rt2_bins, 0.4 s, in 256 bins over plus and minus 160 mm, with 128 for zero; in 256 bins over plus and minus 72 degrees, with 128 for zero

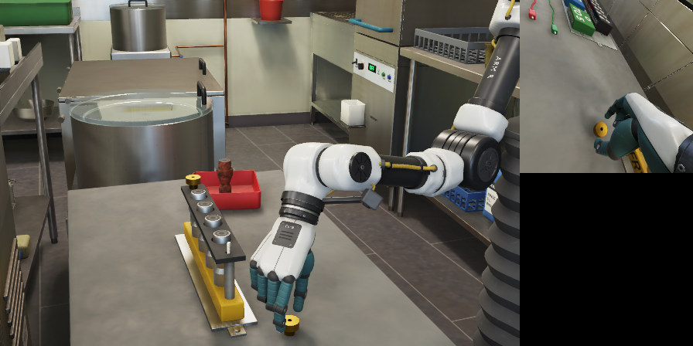R 587 -158 35, 0 0 -100, 90 43 0, 28, tips 15 17 124, 15 76 125, 6 44 74, -10 40 66, -21 39 60. Base. Camera 1088 447 538, -56 -76 -34, -81 59 0

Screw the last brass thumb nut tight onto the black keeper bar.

0 128 128 120 128 128 128 201 128 130 128 128 124 128 128 128 128 128 128 128 128 128 128 128 128 128
